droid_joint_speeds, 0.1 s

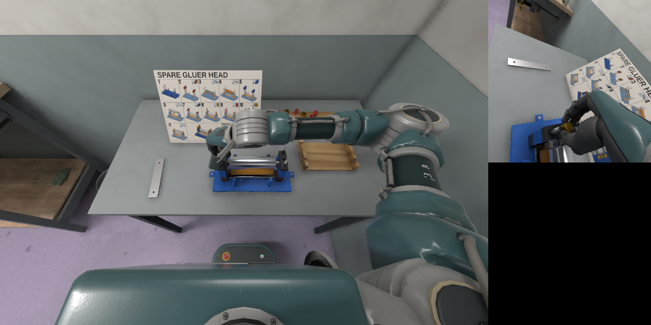R joints 78 34 -89 126 51 -63 47, 413 75 145, 2 1 -100, 62 78 2, 10, tips 15 33 124, 23 58 125, 6 58 125, -10 43 56, -22 42 51. Torso joints 697. Base. Head 0 60. Camera 121 -3 602, 50 0 -86, 0 -100 0

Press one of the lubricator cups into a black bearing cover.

[-0.02, 0.00, -0.01, -0.01, -0.03, 0.01, 0.00, 1.00, 0.009, 0.060, -0.030, -0.010, -0.030, -0.010, 0.000, -0.040, -0.010, 0.000, 0.000, 0.000, 0.000, 0.000, 0.000, 0.000, 0.000, 0.000, 0.00, 0.00, 0.00]
